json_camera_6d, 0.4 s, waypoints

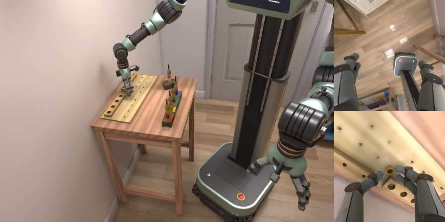R -219 -121 1404, 8 78 62, 42 54 -73, 26, tips 0 -22 145, 12 21 146, -12 21 147. L 292 200 662, 6 76 65, -72 -42 56, 126, tips 0 75 145, 12 -74 147, -12 -74 147. Base. Camera 850, -6 -76 -65
{"right": {"position": [-0.219, -0.121, 1.404], "rotation": [0.903, -0.318, 0.289, 0.423, 0.537, -0.730], "gripper": 0.026, "thumb": [0.000, -0.022, 0.145], "index": [0.012, 0.021, 0.146], "middle": [-0.012, 0.021, 0.147]}, "left": {"position": [0.292, 0.200, 0.662], "rotation": [-0.693, 0.499, -0.521, -0.719, -0.416, 0.557], "gripper": 0.126, "thumb": [0.000, 0.075, 0.145], "index": [0.012, -0.074, 0.147], "middle": [-0.012, -0.074, 0.147]}, "base": [0.000, 0.000, 0.000]}

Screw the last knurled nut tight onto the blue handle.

{"right": {"position": [-0.218, -0.106, 1.417], "rotation": [0.903, -0.318, 0.288, 0.422, 0.538, -0.730], "gripper": 0.026, "thumb": [0.000, -0.022, 0.145], "index": [0.012, 0.022, 0.146], "middle": [-0.012, 0.022, 0.147]}, "left": {"position": [0.291, 0.200, 0.661], "rotation": [-0.693, 0.499, -0.521, -0.719, -0.417, 0.557], "gripper": 0.126, "thumb": [0.000, 0.075, 0.145], "index": [0.012, -0.074, 0.147], "middle": [-0.012, -0.074, 0.147]}, "base": [0.000, 0.000, 0.000]}
